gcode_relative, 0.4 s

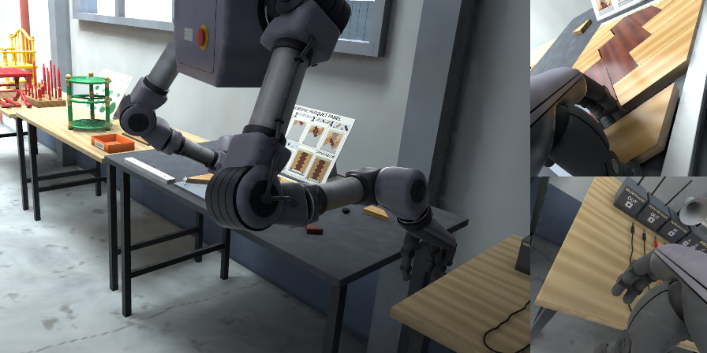R 292 -331 145, 0 0 -100, 100 0 0, 56, tips 15 11 124, 24 82 125, 5 82 125, -11 40 66, -27 38 59. L 239 465 37, 3 5 -100, -49 -87 -6, 45, tips 14 -17 124, 23 -77 126, 5 -77 126, -12 -43 56, -28 -40 51. Base. Camera -439 -961 613, 46 83 -30, 88 -46 7

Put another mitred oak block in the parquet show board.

T1 G91 G1 X0.0 Y0.0 Z0.0 A0.0 B0.0 C0.0 S56.2
T2 G91 G1 X0.3 Y-0.5 Z-5.4 A0.8 B-0.2 C0.0 S47.3
T2 M100 (thumb) -1.4 10.6 1.0
T2 M100 (index) 0.1 -6.6 0.6
T2 M100 (middle) 0.0 -6.7 0.7
